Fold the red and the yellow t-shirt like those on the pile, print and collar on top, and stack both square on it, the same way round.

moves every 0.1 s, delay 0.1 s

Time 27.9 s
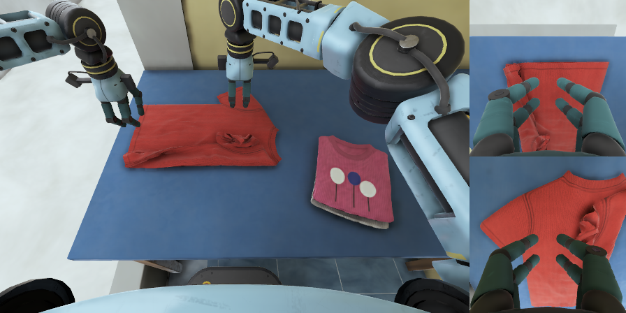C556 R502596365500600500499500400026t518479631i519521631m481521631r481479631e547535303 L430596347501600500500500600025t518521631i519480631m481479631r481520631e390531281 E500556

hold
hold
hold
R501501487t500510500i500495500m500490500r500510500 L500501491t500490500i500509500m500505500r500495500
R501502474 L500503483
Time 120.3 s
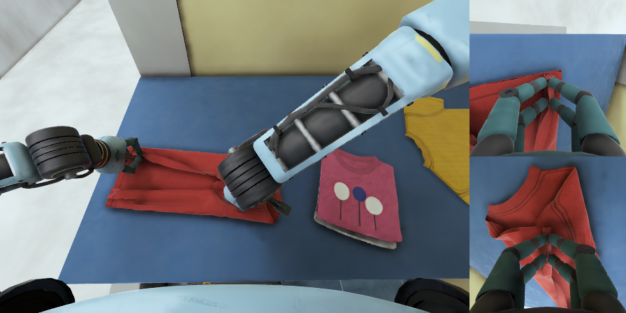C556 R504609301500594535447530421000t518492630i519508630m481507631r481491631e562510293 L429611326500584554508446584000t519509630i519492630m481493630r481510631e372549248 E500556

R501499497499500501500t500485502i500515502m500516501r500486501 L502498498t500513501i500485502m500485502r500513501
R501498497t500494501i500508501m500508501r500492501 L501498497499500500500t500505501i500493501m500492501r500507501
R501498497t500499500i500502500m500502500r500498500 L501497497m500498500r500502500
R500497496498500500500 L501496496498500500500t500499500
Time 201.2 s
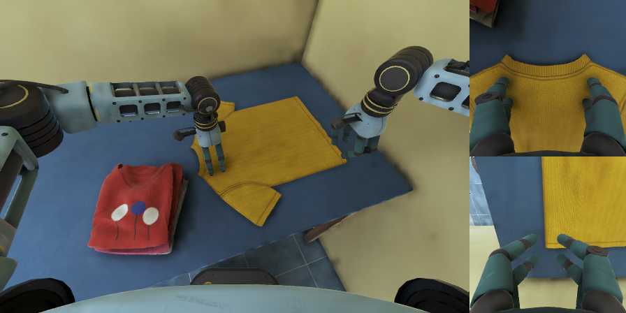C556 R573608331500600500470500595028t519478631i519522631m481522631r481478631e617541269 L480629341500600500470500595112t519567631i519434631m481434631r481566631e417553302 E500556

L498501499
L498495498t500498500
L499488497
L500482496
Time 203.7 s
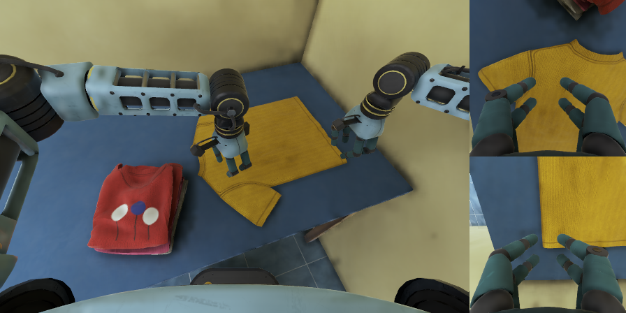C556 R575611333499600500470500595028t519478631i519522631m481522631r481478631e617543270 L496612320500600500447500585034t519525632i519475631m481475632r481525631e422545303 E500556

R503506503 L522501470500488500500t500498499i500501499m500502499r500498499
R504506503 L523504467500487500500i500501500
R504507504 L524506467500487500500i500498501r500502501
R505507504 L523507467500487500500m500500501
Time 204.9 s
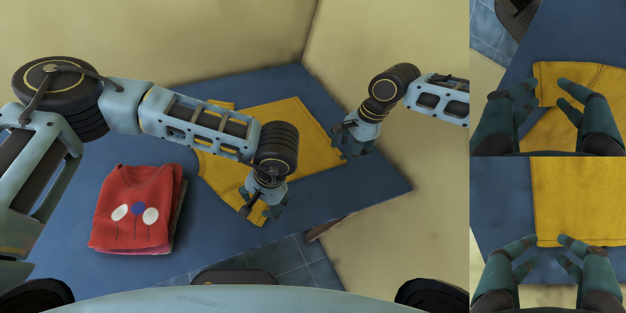C556 R579619337500600500469500595028t519478631i519522631m481522631r481478631e615545272 L515618296500600500420500560028t519521631i519478631m481478631r481522631e440547305 E500556

R500507500 L501509497500498500500
R500506500500499500500 L500508498
R500506500 L500508498500499500500
R500505499 L499508499
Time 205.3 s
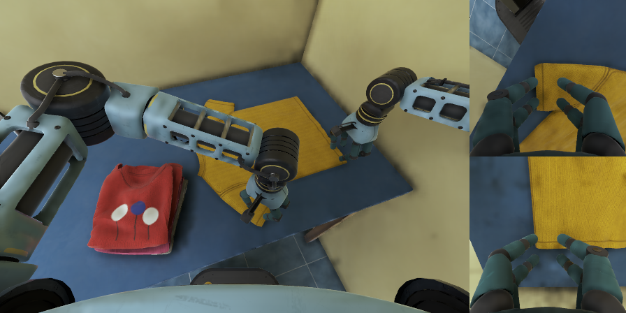C556 R579622338500600500469500595028t519478631i519522631m481522631r481478631e615546273 L516621295500600500419500558028t519521631i519478631m481478631r481522631e442549305 E500556

R499505499 L499507499
hold
hold
hold
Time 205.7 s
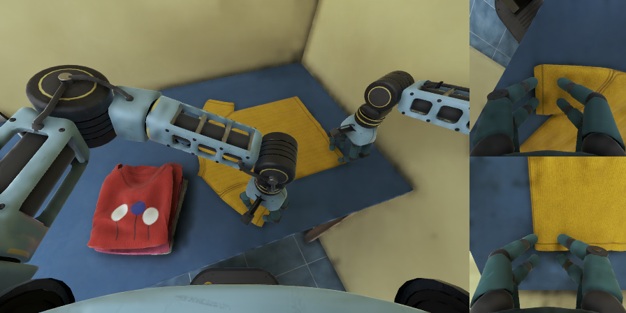C556 R580624338500600500468500595028t519478631i519522631m481522631r481478631e615546273 L516624295501600500419501558028t519521631i519478631m481478631r481522631e442550305 E500556

hold
R499501499 L499502499
R498503499 L499504499
R497505498e498499503 L499506499
R496506498e498500503 L499506499
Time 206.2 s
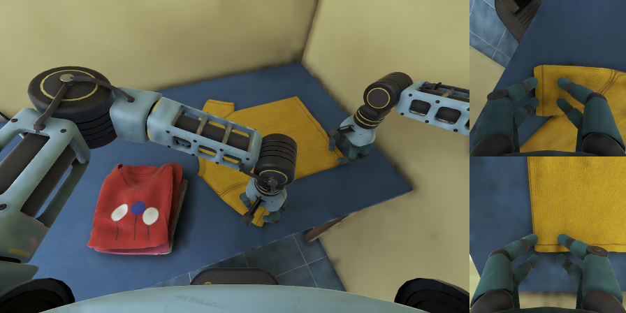C556 R579624338500600500468500595028t519478631i519522631m481522631r481478631e615546274 L516625295501600500419501558028t519521631i519478631m481478631r481522631e442551305 E500556

R496506498e498500503 L499506499
R497505498e498501503 L499506499
R498503498
L500502499501500500500
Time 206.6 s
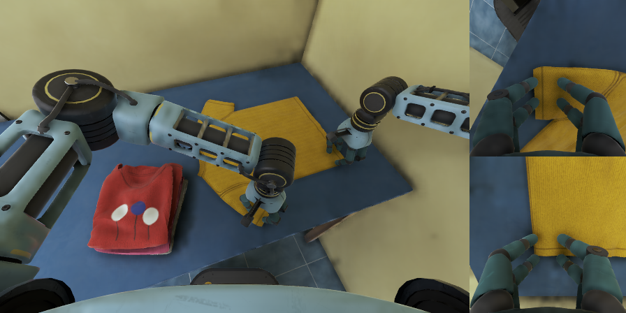C556 R578627337500600500468500595028t519478631i519522631m481522631r481478631e614546274 L516627295501600500419501558028t519521631i519478631m481478631r481522631e442552305 E500556

hold
hold
hold
R499500499
R499502499 L499502499
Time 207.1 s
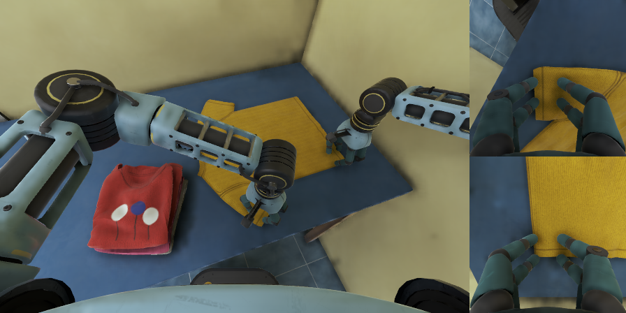C556 R578627337500600500468500595028t519478631i519522631m481522631r481478631e614546274 L516627295500600500419500558028t519521631i519478631m481478631r481522631e443552305 E500556

R499504499 L499504499
R499505499 L499506499
R499506499 L499506499
R499505499 L499505499
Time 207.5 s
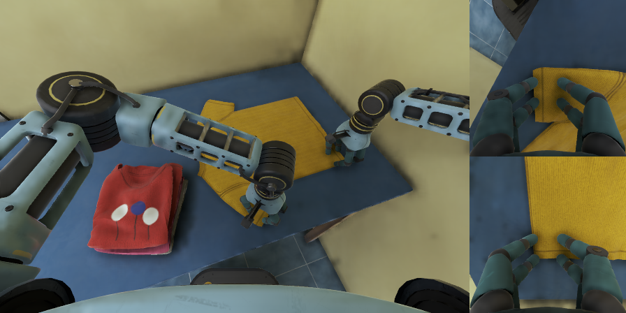C556 R578629337500600500468500595028t519478631i519522631m481522631r481478631e614547275 L516629295500600501419500558028t519521631i519478631m481478631r481522631e443552305 E500556

R499505499 L498505499m500499500
R499504499 L498504499t500501501
R499502499 L499503499r500499500
L499502500
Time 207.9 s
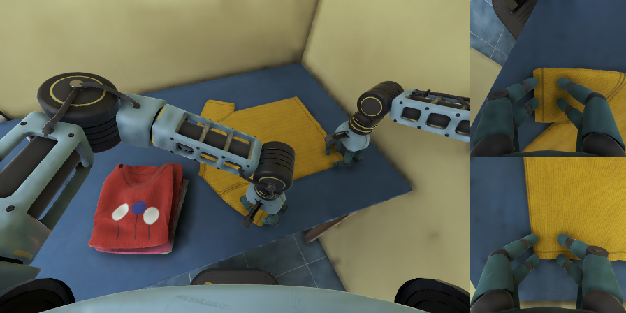C556 R579629338500600501468499595028t519478631i519521631m481522631r481478631e614547276 L516629295501600501419500558028t519522631i519478631m481478631r481522631e443553306 E500556

Ri500501501r500499501
hold
Lm500499500
Rt500501500
Rr500499500
Ri500502501 L499502499
R499502499500500500500m500501501 Lt499502500
hold
Lr500500499
Rt500505500i500495500m500495500r500505500 L498502500t500496500i500505500m500504500r500495500
R499502501 L497502501
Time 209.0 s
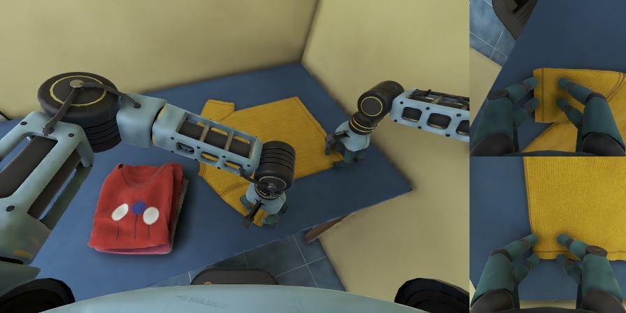C556 R578629338500600501468499595026t519479631i519521631m481521631r481478631e614547275 L516629295500600501419500558028t518522631i519478631m481478631r481522631e443553305 E500556

R498502502t500505500i500495500m500495500r500505500 L496502501t501495500i500505500m500504500
R498501502t500505500i500495500m500495500r500505500 L496502501t501495500i500505500m500504500r500495500
R498501502t500505500i500495500m500495500r500505500 L496502501t500496500i500505500m500504500r500495500
R498502502t500505500i500495500m500496500r500505500 L495502502t500496500m500504500r500495500
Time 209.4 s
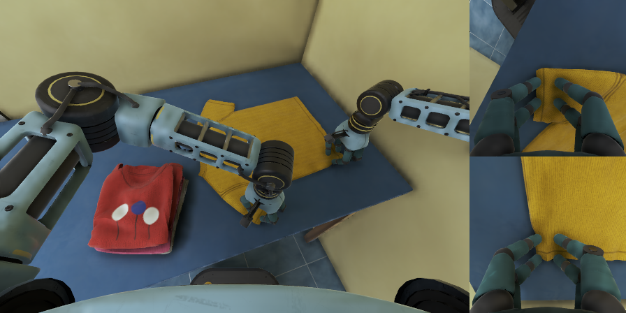C556 R578629339500600501468499595016t519484631i519516631m481516631r481483631e614547276 L515629296501600501419500558018t519517631i519483631m481482631r481517631e442553305 E500556

R498502503t500505500i500495500m500496500r500505500 L495502502t500496500i500504500m500504500r500495500
R498502503t500505500i500495500m500496500r500505500 L495502502t500496500i500504500m500504500r500495500
R498501503t500505500i500495500m500496501r500505500 L495501502t500496500i500504500r500495500
R498501503t500506500i500495500m500496501r500505500 L495502502t500496500i500504500m500504500r500495500
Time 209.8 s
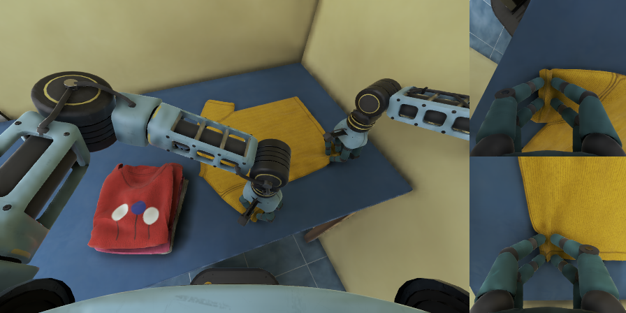C556 R578629340500600501468499595005t518490631i519511631m481511631r481489631e613547277 L514629297501600501419500558008t519512631i519488631m481487630r481511631e441553305 E500556

R499502502t500506500i500495500m500496500r500505500 Lt500496500i500504500r500495500
R499502501t500506500i500495500m500495500r500506500 Lt500496500i500504500m500504500r500495500
Rt500502499i500494500m500494500r500507499 L498502500t500496500i500505500m500498500r500495500
Ri500493499r500503499 Lt500495500i500501500r500495500
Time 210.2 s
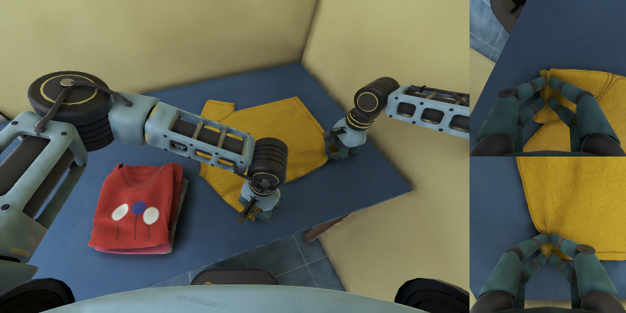C556 R577629341500600501468499595000t519494633i519509632m481508632r481491632e612547278 L513629297501600501419500558002t519508631i519490631m481489631r481507631e440552306 E500556

Rt500505498i500496498m500497499r500505498 Lt500499500i500500499r500494499
Rt500516493i500481490m500482490r500522489 Lt500489494i500518491m500517493r500484491
Rt500526485i500468477m500468477r500536476 Lt500480488i500533480m500532482r500471480
Rt500531478i500459466m500460466r500544465 Lt500473481i500542468m500542470r500463467
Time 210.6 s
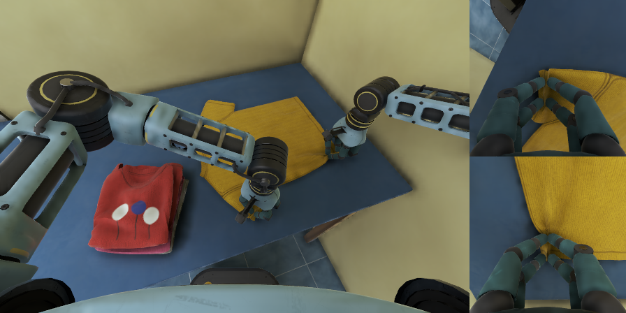C556 R577629341500600501468499595000t519494632i519507632m481507632r481490633e612547278 L513629297501600501419500558001t519506631i519489631m481487631r481503631e440552306 E500556

Rr500543465
Rt500528480m500460467
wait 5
R500501499 L498496500500501501500
R499499499 L498489502500502501500
R499496500499500500500 L498482504500504501500
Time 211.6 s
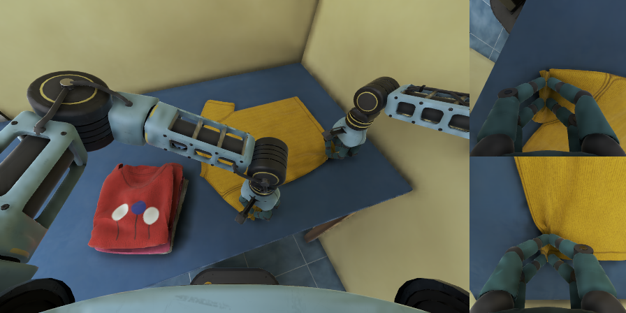C556 R577629341500600501468499595000t518497631i519506631m481507632r481491632e612547278 L513628297500600501419500558000t519506631i519490631m481488631r481503631e440552306 E500556

R499494501 L497477505499505500500
R499492502499501500500 L496474507499506500500
R498491502499501500500 L495473509499508500500
R497491503498500499500 L495474512499509500500
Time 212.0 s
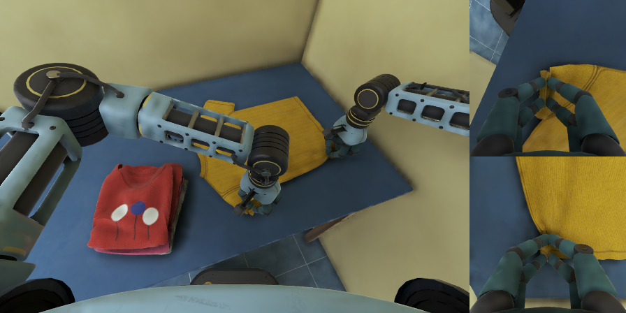C556 R577627341500600500468500595000t518497631i519506631m481507632r481491632e612547278 L512622299500600500422500562000t519506631i519490631m481488631r481503631e438549305 E500556

R497492504498500499500 L494475514499511500500
R497492505497500499500r500542466 L493477516499512500500
R497493506497500499500 L492480519499513499500
R497493506497500499500 L492482521498514499500
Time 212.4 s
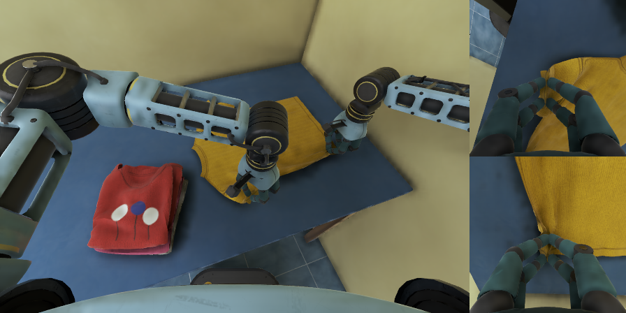C556 R577625343501600497469503595000t518497631i519506631m481507632r481492632e610546280 L511613303500600499430501571000t519506631i519490631m481488631r481503631e435545305 E500556

R496494507497500499500 L491485523498515499500
R496495507496500498500 L490486526498516499500
R496496508496500498500 L489488527498516498500
R496496508496500498500 L489491527498516498500
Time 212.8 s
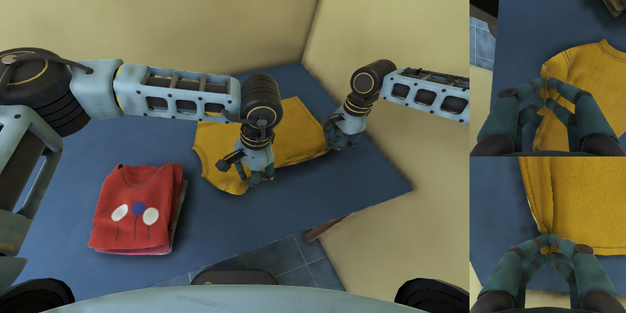C556 R576623345502600493469507595000t518497631i519506631m481507632r481492632e607546283 L508608311501600496443504582000t519506631i519490631m481488631r481503631e432544305 E500556

R496496508496500499500 L489493526498515498500
R496497507497500499500 L491495524498514498500
R497498506497500499500 L492496520498512499500
R497498503 L494498513499508499500
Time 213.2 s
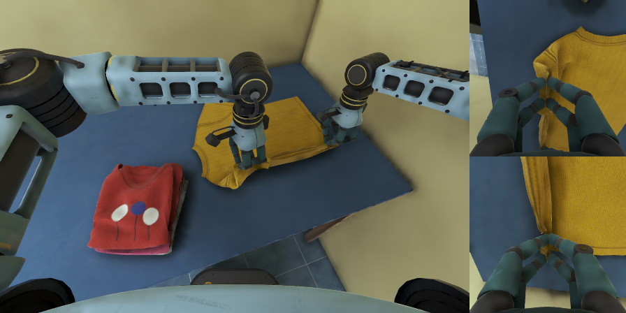C556 R575622348503599488469512594000t518497631i519506631m481506632r481492632e603546287 L505605320502600493458507591000t519506631i519490631m481488631r481503631e430544304 E500556

hold
hold
hold
hold
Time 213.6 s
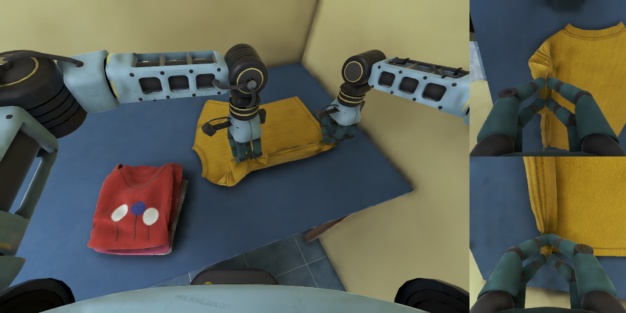C556 R574621349504599486469514594000t518497631i519506631m481506632r481492632e602546288 L504605324502600492465509593000t519506631i519490631m481488631r481503631e430545304 E500556

hold
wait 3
R499500501499500499500 L497501504499505499500
R498500503497500499500 L495503510499509499500
R497500506496500498500 L493505516498513498500
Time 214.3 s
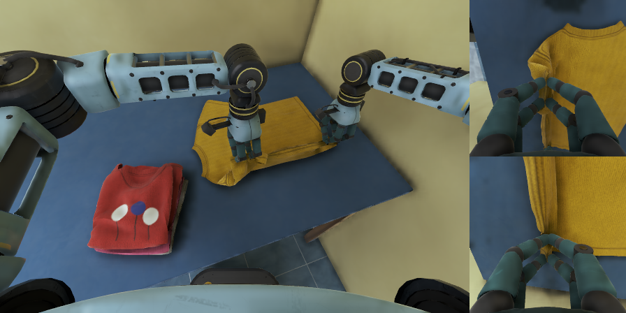C556 R574622349504599486469515594000t518497631i519506631m481506632r481492632e601546289 L504605324502600491467509594000t519506631i519490631m481488631r481503631e430545304 E500556

R496500507495500498500 L492506520497515497500
R497500507495499498500 L491508521497517496500
R497501507495499498500 L491510522497518496500
R497502507495499498500 L491512522498518496500
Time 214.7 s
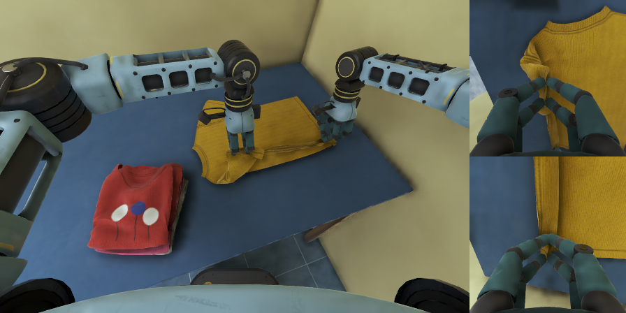C556 R574622352506598480469521593000t518497631i519506631m481506632r481491632e597547292 L501608331504599487484513598000t519506631i519490631m481488631r481503631e430547304 E500556

R496502507495500498500 L491513522498516496500
R496502507496500498500 L491514520498515496500
R496503506496500498500 L492515519498513497500
R497504505497500498500 L493517517498512497500
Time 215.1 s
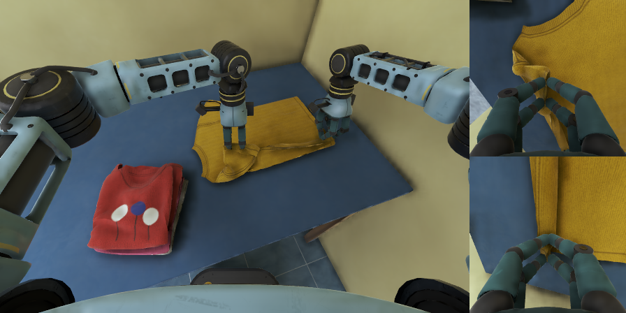C556 R573623354508596475469527591000t518497631i519506631m481506632r481491632e590549296 L499612338505598483503517598000t519506631i519490631m481488631r481503631e432551304 E500556

R497504504497500498500 L494517515499510497500
R498504503497500499500 L494517513499508497500
R497504502 L495516511499507498500
R498503501498500499500 L496515508499505499500
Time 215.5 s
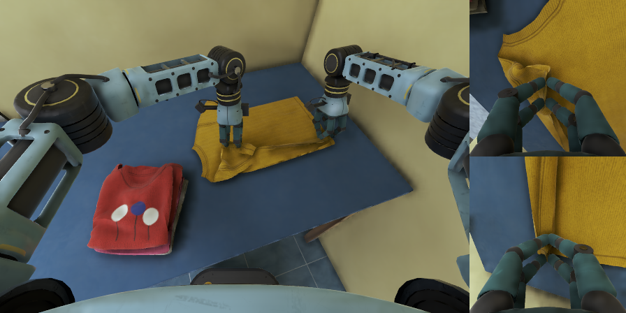C556 R572625356509595471470531590000t518497631i519506631m481506632r481491632e584552299 L497618344507598480515519597000t519506631i519490631m481488631r481503631e435554305 E500556

R498503500 L497513506500504499500
L498508503
L498504501
hold
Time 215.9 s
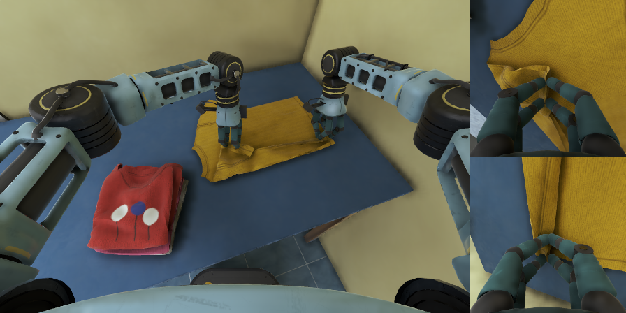C556 R572626356510595469470532590000t518497631i519506631m481506632r481491632e581553300 L496622346507598479519520596000t519506631i519490631m481488631r481503631e438557304 E500556

hold
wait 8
R500499499499500500500
hold
hold
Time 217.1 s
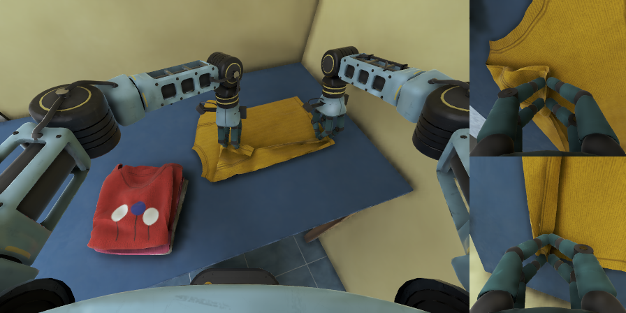C556 R572626357510595469470533590000t518497631i519506631m481506632r481491632e581553300 L496622346507598479519519596000t519506631i519490631m481488631r481503631e438557304 E500556

hold
R499499498
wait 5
L499501501499501500500
R499499499 L498504503498501499500
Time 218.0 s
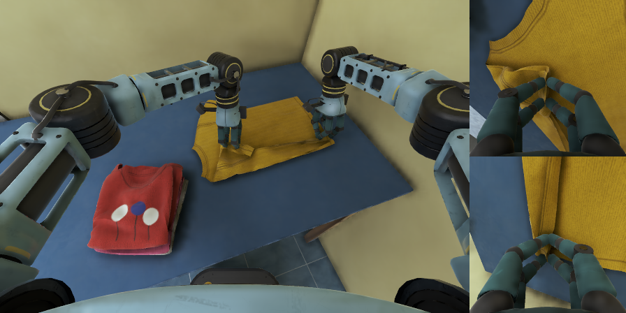C556 R572626357510594469470533590000t518497631i519506631m481506632r481492632e580554301 L496622346507598479519519596000t519506631i519490631m481488631r481503631e438557304 E500556

R499500500 L497506506498501499500
L496508507498502499500
R499500500 L497508507498502499500
L497507505
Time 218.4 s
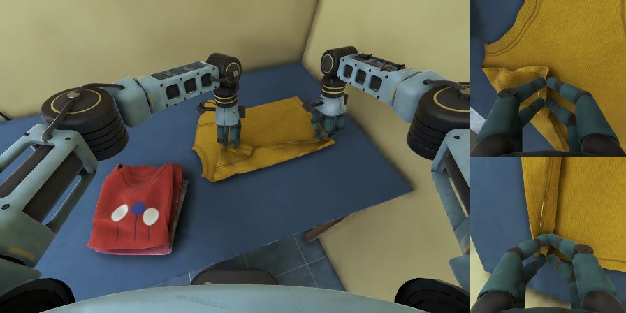C556 R572626357510594468470533590000t518497631i519506631m481506632r481492632e579554301 L496624348507597476521522595000t519506631i519490631m481488631r481503631e441558304 E500556

R499499499 L498504503499501499500
hold
hold
hold
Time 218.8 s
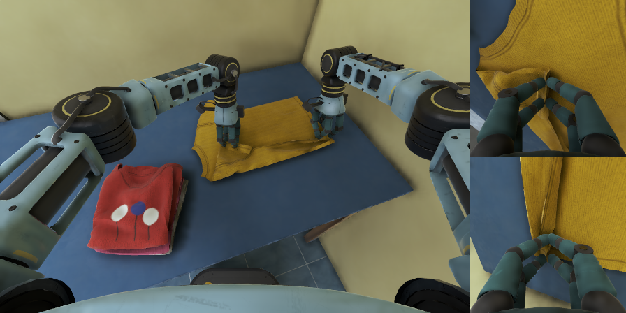C556 R572626357510594469470533590000t518497631i519506631m481506632r481492632e578554301 L495626350508596475522523595000t519506631i519490631m481488631r481503631e444559304 E500556

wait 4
R499499497
hold
hold
R500499498500500501500
hold
